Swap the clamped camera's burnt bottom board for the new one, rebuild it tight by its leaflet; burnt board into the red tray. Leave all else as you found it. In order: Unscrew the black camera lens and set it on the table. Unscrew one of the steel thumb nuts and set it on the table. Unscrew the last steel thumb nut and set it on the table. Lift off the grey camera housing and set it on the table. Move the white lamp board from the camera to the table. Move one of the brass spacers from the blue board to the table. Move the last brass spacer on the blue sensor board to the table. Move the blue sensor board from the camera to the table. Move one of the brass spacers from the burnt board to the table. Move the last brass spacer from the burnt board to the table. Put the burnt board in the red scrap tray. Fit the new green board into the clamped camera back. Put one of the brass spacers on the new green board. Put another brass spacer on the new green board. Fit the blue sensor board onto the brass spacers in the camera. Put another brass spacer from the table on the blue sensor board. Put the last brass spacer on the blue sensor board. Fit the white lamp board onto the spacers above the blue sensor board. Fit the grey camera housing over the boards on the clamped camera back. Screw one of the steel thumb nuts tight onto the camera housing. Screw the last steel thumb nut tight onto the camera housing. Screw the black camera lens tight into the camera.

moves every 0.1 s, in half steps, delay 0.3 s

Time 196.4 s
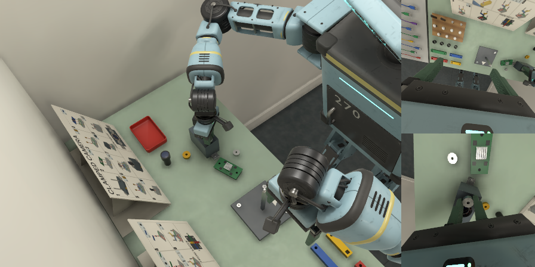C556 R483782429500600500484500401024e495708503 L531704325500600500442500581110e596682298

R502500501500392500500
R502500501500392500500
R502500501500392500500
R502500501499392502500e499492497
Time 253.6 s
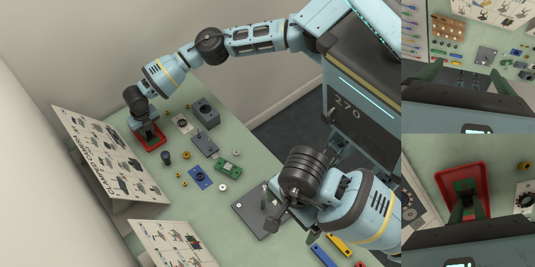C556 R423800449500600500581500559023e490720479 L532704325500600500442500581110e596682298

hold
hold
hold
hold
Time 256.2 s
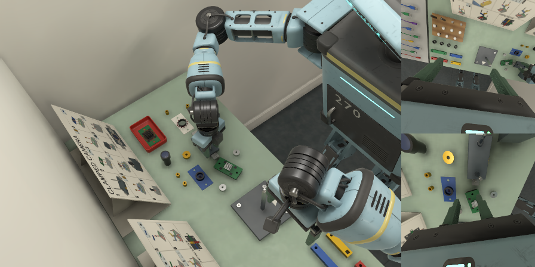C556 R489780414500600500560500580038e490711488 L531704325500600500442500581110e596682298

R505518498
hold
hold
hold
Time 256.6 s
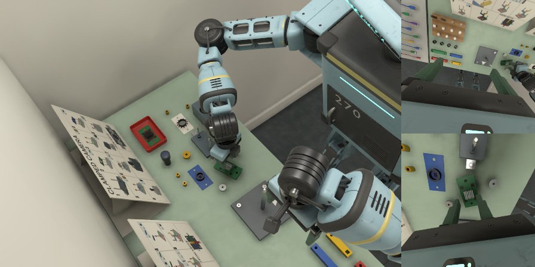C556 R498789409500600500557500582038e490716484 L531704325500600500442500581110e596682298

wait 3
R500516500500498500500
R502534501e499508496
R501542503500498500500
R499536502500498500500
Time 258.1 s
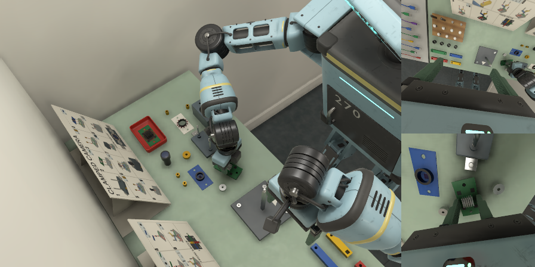C556 R498798410500600500554500584031e490719483 L531704325500600500442500581110e596682298

hold
R501486498
R500468500498502499500
R497444503500508500500
R494426511500514500500
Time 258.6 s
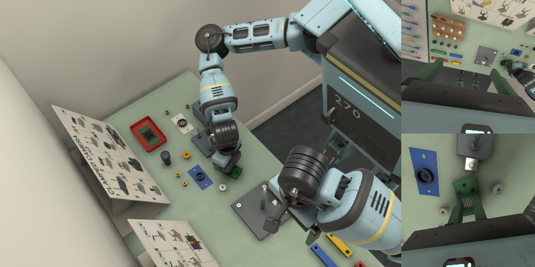C556 R498797410500600500554499584023e490718483 L531704325500600500442500581110e596682298

R484416520500516500500
R475418534501518498500
R464428549501518498500e512458551
R455444561500518500500
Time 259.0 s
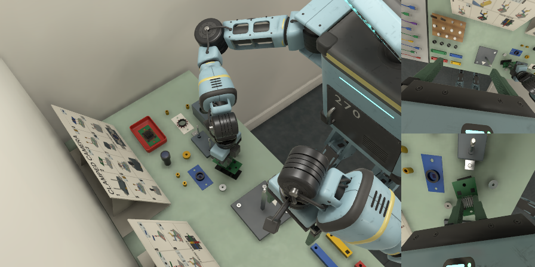C556 R497784411500600500560500580023e490712488 L531704325500600500442500581110e596682298

R448468569500518500500
R444492574502518501500
R449516567502518501500
R457534555500516500500
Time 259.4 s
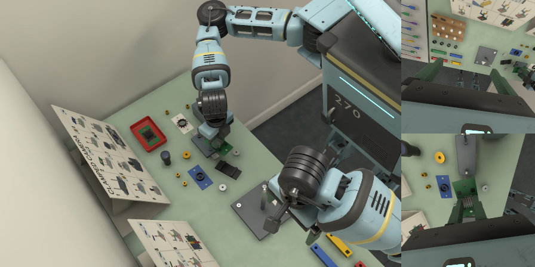C556 R488770422500600499571500571023e494705501 L531704325500600500442500581110e596682298

R474538533500512500500
R489530513500508500500
R497516503
hold
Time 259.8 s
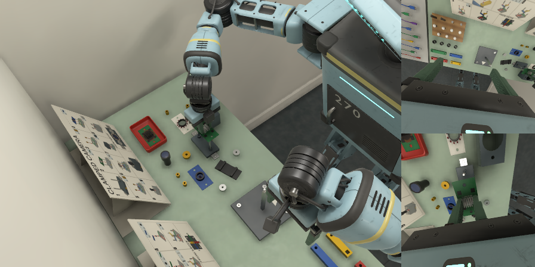C556 R478774436501600500579500561023e498706509 L531704325500600500442500581110e596682298

hold
hold
hold
hold
hold
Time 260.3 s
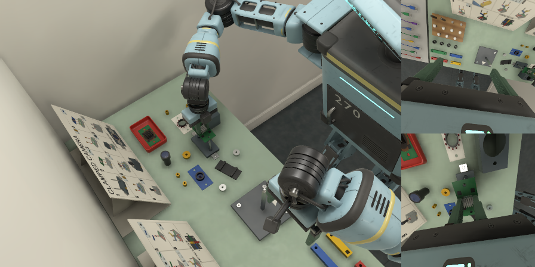C556 R477777437501600500581500559023e498706509 L531704325500600500442500581110e596682298

R500506500
R500510500
R500512500
R500510500
R500508500
R500508500
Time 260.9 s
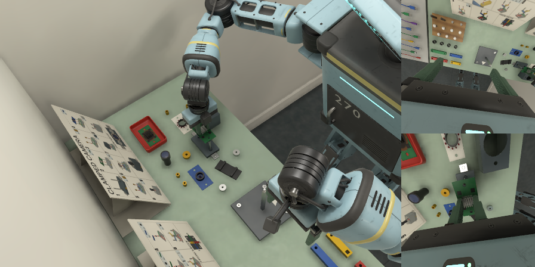C556 R477779436501600500581500559023e498707509 L531704325500600500442500581110e596682298

hold
hold
hold
R500510500
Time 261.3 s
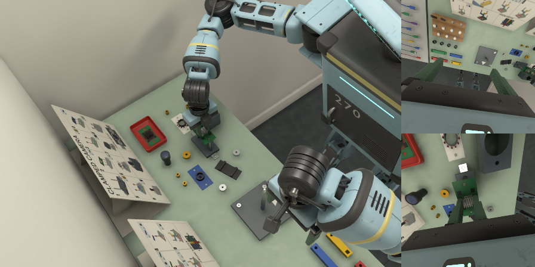C556 R477780436501600500581500559023e498708509 L531704325500600500442500581110e596682298

R500524500
R500538500
R500548500
R500550500e494510487
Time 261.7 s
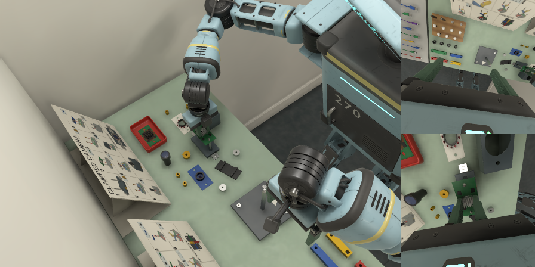C556 R477784436501600500581500559023e498708508 L531704325500600500442500581110e596682298

R500542500
R500528500
R500518500
hold
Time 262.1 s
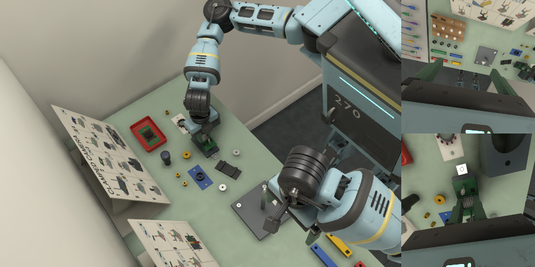C556 R477794436501600500581499559023e497711506 L531704325500600500442500581110e596682298

hold
hold
R502502501500500500515
R502500501
hold
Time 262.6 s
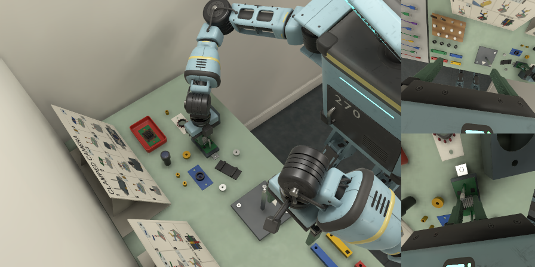C556 R477795436501600500581500559023e497712506 L531704325500600500442500581110e596682298

hold
hold
hold
R498490499
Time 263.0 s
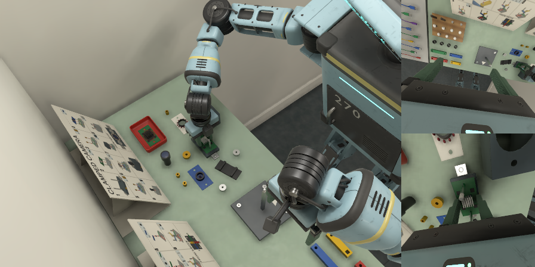C556 R478795436501600500581500559038e497712506 L531704325500600500442500581110e596682298

R498478499
R500458500
R500442500
R502436501
R499440497500500500488
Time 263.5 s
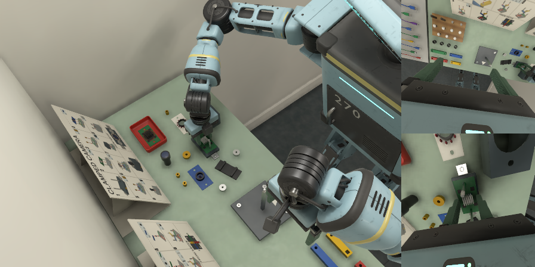C556 R477790436500600500581500559038e497710507 L531704325500600500442500581110e596682298

R491454482
R484468462
R474486436
R463500417e463504417
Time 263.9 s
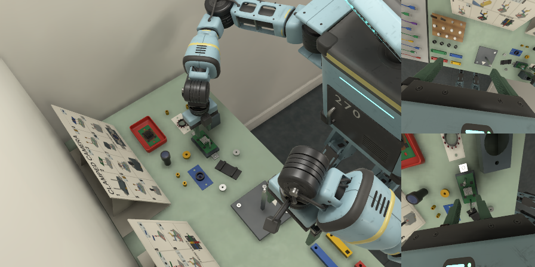C556 R477777435500600499581500559026e497707508 L532704326500600500442500581110e596682298

R462512410
R460520408
R463534413
R463544417
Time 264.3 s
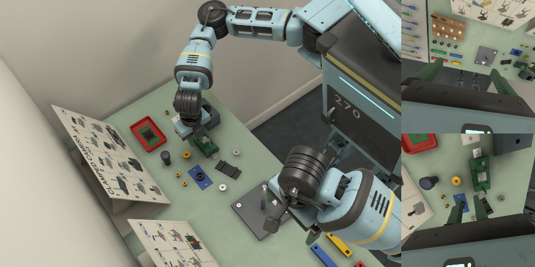C556 R468777416501600500581499559026e490708491 L531704325500600500442500581110e596682298

R470556430
R477564445
R485556469
R493538489
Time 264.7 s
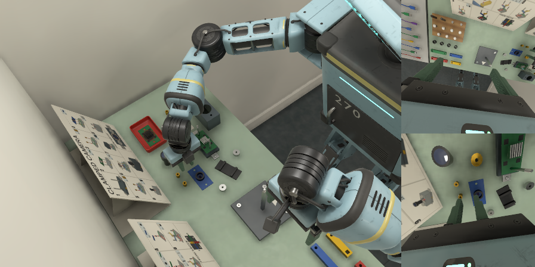C556 R461787399501600500581499559026e487714471 L531704325500600500442500581110e596682298

R498518499e501502492
R500506500500500500500
hold
hold
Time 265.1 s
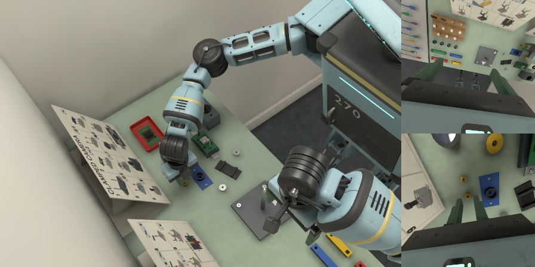C556 R460794396500600500581500559026e488718464 L531704325500600500442500581110e596682298

hold
hold
R500500500
hold
hold
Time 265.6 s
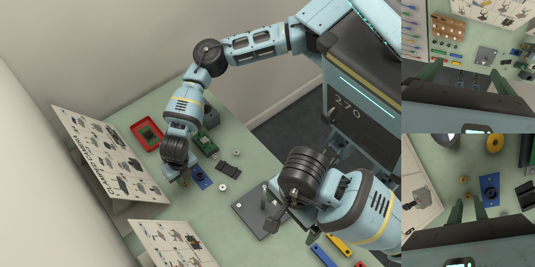C556 R460794396500600500581500559026e488718464 L531704325500600500442500581110e596682298

R500514500
R500528500
R499534502
R500530500
R500516500
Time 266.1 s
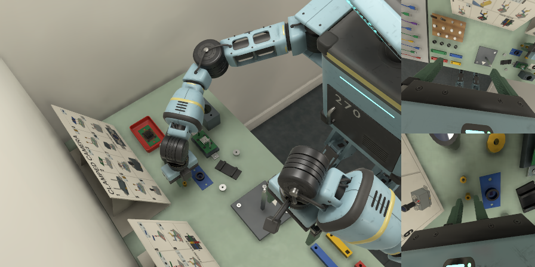C556 R460797396501600500581499559026e489719464 L531704325500600500442500581110e596682298

R500504500
hold
R500502500500500500474
hold
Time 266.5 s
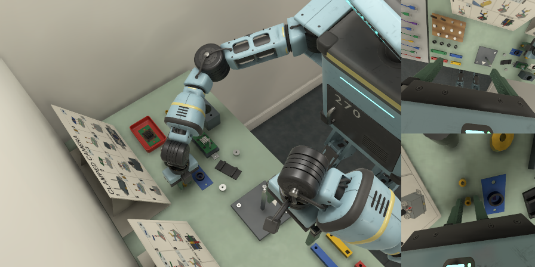C556 R460801396500600500581500559026e489721463 L531704325500600500442500581110e596682298

hold
hold
hold
hold
hold
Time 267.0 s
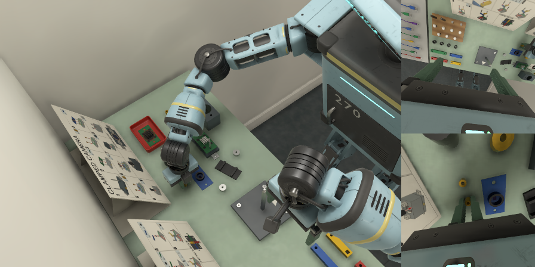C556 R460802396500600500581500559013e489721463 L531704325500600500442500581110e596682298

hold
R500486500
R501468503
R510442514
R523424531
R535424552e495456575
R548432570e502458590
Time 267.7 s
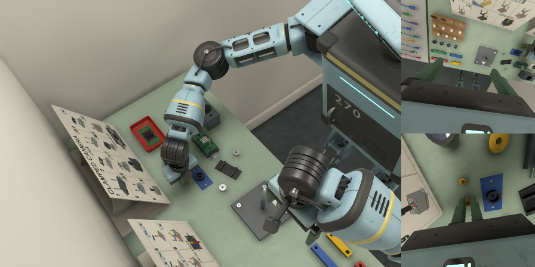C556 R461795397500600500581500559013e488718466 L531704325500600500442500581110e596682298

R555446579e511468595
R557456584
R559472584
R555484579
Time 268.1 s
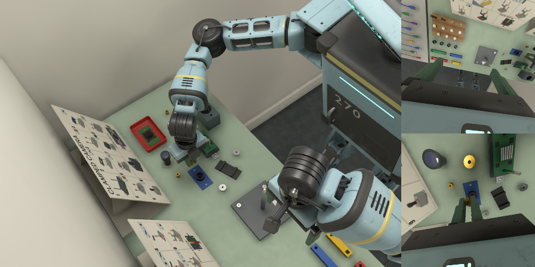C556 R470779411500600500581500559013e489710485 L531704325500600500442500581110e596682298

R539504558
R522516533
R510514514
hold
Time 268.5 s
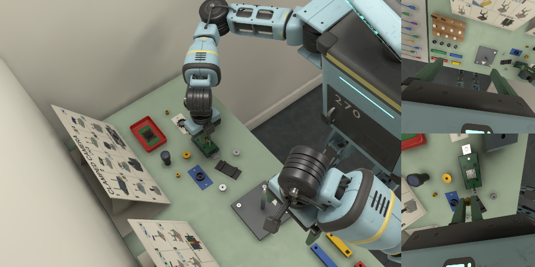C556 R481776427500600500581500559013e495707502 L532704326500600500442500581110e596682298

R500500500
hold
hold
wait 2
R500504500499500502500
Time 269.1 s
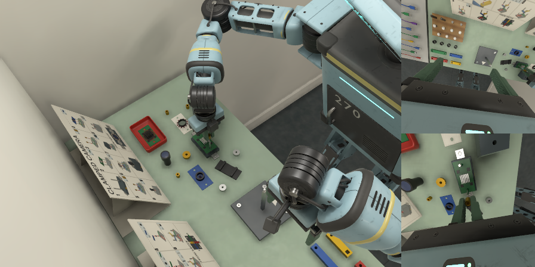C556 R483778429501600500581499559013e495708504 L531704325500600500442500581110e596682298

R500510500
R499512502
R500510500
R500508500
R500508500
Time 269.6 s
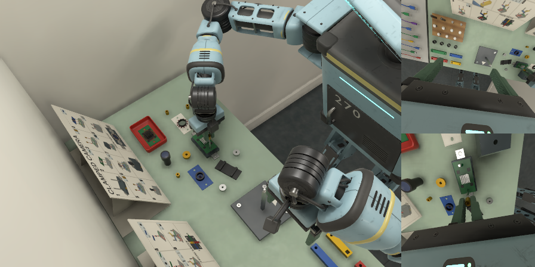C556 R483779429500600500581500559013e495708504 L531704325500600500442500581110e596682298

R500506500
hold
hold
hold
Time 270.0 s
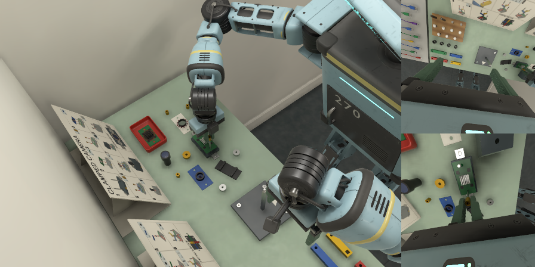C556 R483781429500600500581500559013e495709504 L531704325500600500442500581110e596682298

R500510500
R500522500
R500536500
R500546500
R500548500e498510489
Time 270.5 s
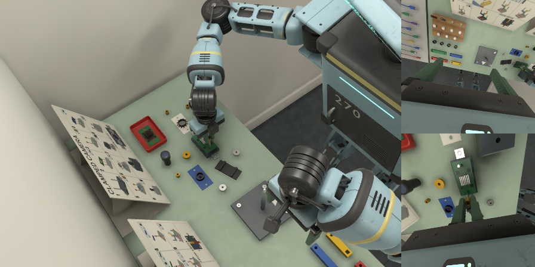C556 R483784429500600500581500559013e495710503 L531704325500600500442500581110e596682298

R500542500
R500528500
R500518500
R500506500
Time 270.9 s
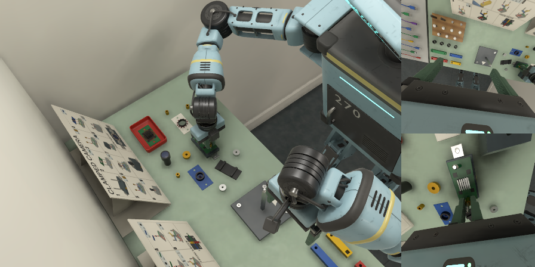C556 R483793429500600500581500559013e495712501 L531704325500600500442500581110e596681298

R500502500
hold
hold
R500502500500500500513
hold
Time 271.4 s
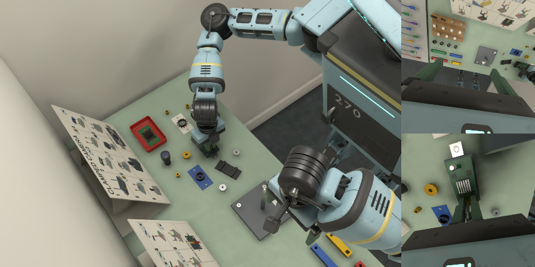C556 R483795429500600500581500559013e495713501 L532704325500600500442500581110e596682298

R500500500
hold
hold
hold
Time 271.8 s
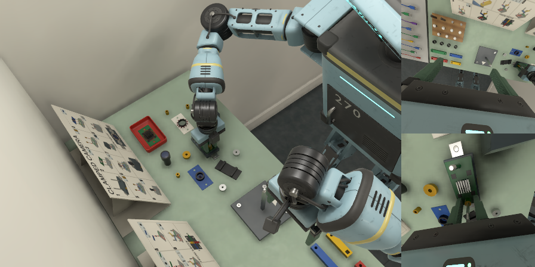C556 R483795429500600500581500559026e495713501 L531704325500600500442500581110e596682298

R500480500
R500456500
R500428500
R499412504
R486426516
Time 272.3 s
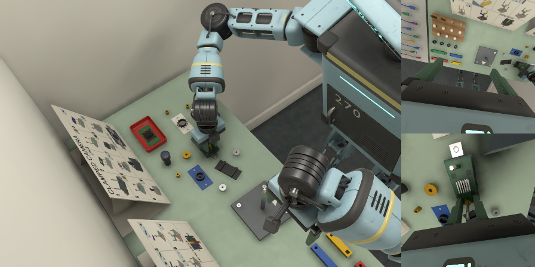C556 R483792429500600500581500559026e495712502 L531704325500600500442500581110e596682298

R469452534
R448476556
R432492574
R425506582
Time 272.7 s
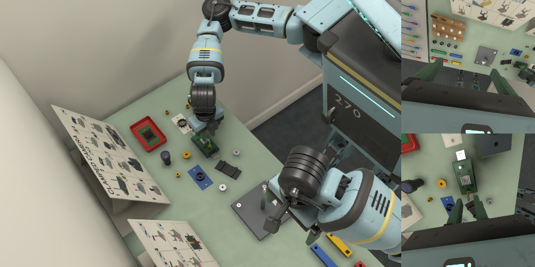C556 R480776432500600500581500559026e497706507 L532704325500600500442500581110e596682298

R425514580
R425520580
R426526578
R431534575e501498503
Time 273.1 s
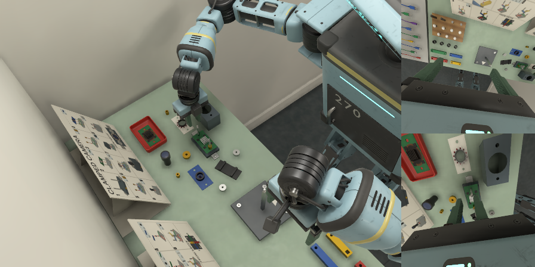C556 R466775448500600500581500559026e502705515 L531704325500600500442500581110e596682298

R432542574
R436550567
R448558556
R467552535
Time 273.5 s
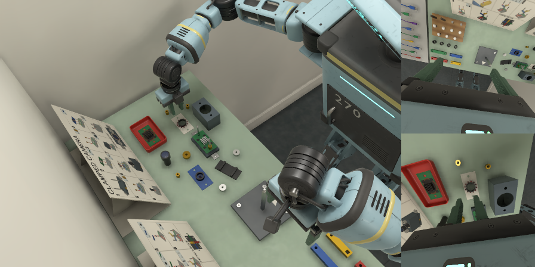C556 R450782465500600500581500559026e503705516 L531704325500600500442500581110e596682298

R485540514
R497520503
R500506500
R500500500
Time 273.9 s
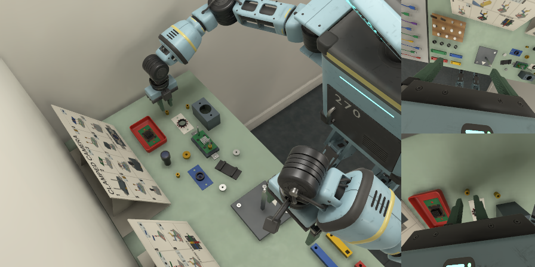C556 R440793475500600500581500559026e501709512 L531704325500600500442500581110e596682298

hold
hold
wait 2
R500514500
R500528500
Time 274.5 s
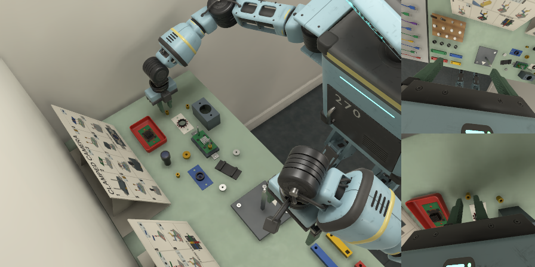C556 R440794475500600500581500559026e501710512 L531704325500600500442500581110e596682298

R500534500
R500528500
R501516498
R500506500
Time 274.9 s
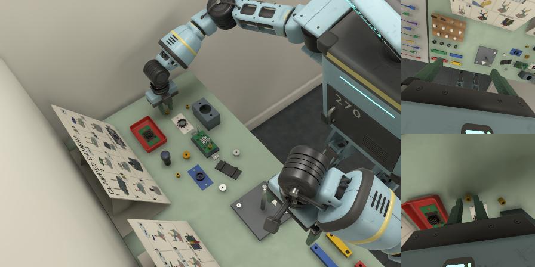C556 R440799475500600500581500559026e500711511 L531704325500600500442500581110e596682298

hold
R500500500500500500474
hold
hold
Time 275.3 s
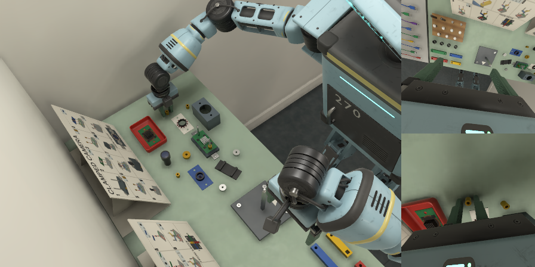C556 R440802475500600500581500559026e500712510 L531704325500600500442500581110e596682298

hold
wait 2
R500486500
R503470499
R512448489
